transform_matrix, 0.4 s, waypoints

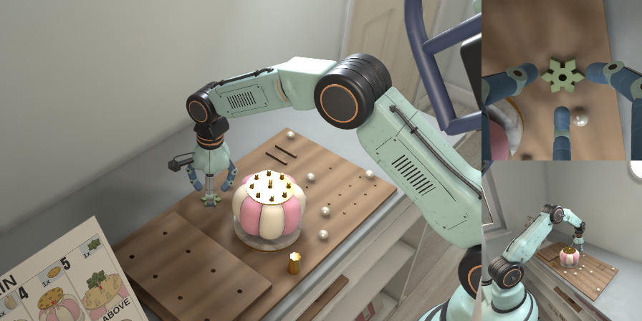R 595 53 46, -1 0 -100, 65 -76 -1, 53, tips 0 -34 147, 30 17 147, -29 17 146. Base. Camera -87 742 970, 50 -58 -65, -75 -67 2
matrix: 0.758 0.653 -0.008 0.595 0.653 -0.758 0.002 0.053 -0.005 -0.007 -1.000 0.046; gripper: 0.053; thumb: 0.000 -0.034 0.147; index: 0.030 0.017 0.147; middle: -0.029 0.017 0.146
base: 0.000 0.000 0.000

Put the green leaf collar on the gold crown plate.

matrix: 0.763 0.647 -0.007 0.595 0.647 -0.763 0.002 0.053 -0.004 -0.006 -1.000 0.045; middle: -0.030 0.017 0.146
